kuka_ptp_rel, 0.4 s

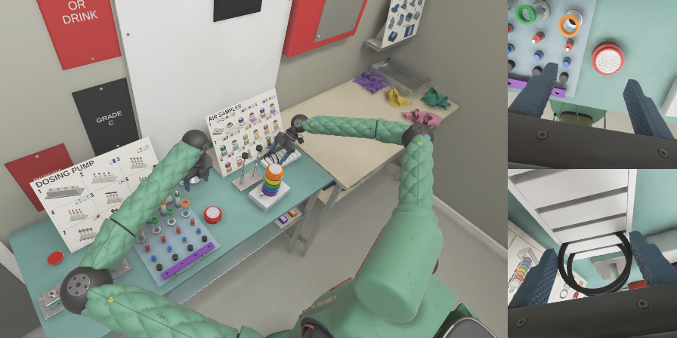R joints 104 64 -120 95 -50 58 105, 782 -406 47, 2 57 -82, -100 4 0, 75. L joints 90 35 -79 104 93 -101 71, 749 70 222, -1 0 -100, 1 -100 0, 70. Torso joints 630. Base. Camera 130 460 1152, 44 -49 -75, -64 -76 12

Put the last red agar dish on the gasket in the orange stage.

R: PTP_REL {A1 2.30, A2 0.33, A3 0.02, A4 0.94, A5 -1.56, A6 2.06, A7 2.32}
R: GRIP(71.6)
L: PTP_REL {A1 -0.42, A2 2.67, A3 0.42, A4 0.12, A5 -0.43, A6 -0.20, A7 -4.10}
